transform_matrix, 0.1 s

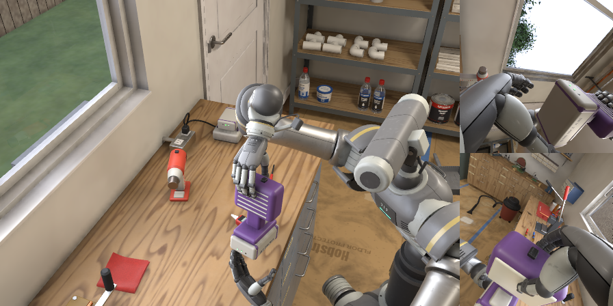R 584 -50 427, 0 22 -98, 82 55 12, 43, tips 14 9 105, 18 65 105, 4 65 106, -10 65 102, -22 64 91. L 607 -22 212, -42 -25 87, -56 83 -3, 81, tips 12 17 99, 18 -96 100, 3 -97 101, -11 -97 98, -24 -95 81. Camera 954 702 1179, -30 -73 -61, -92 39 -3
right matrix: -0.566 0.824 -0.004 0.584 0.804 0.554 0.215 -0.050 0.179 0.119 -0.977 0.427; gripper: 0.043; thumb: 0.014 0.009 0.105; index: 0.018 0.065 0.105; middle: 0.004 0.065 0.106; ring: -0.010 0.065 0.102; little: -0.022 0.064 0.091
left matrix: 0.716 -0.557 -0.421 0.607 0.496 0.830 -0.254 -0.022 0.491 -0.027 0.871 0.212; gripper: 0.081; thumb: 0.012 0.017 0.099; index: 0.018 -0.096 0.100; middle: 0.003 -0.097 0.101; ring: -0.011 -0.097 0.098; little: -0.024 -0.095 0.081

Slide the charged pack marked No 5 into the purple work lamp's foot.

right matrix: -0.474 0.881 0.014 0.594 0.860 0.459 0.221 -0.087 0.188 0.117 -0.975 0.424; gripper: 0.029; thumb: 0.017 0.057 0.085; index: 0.017 0.040 0.098; middle: 0.004 0.049 0.101; ring: -0.010 0.059 0.101; little: -0.023 0.062 0.091
left matrix: 0.716 -0.556 -0.422 0.614 0.496 0.831 -0.253 -0.017 0.492 -0.028 0.870 0.195; thumb: 0.013 0.017 0.099
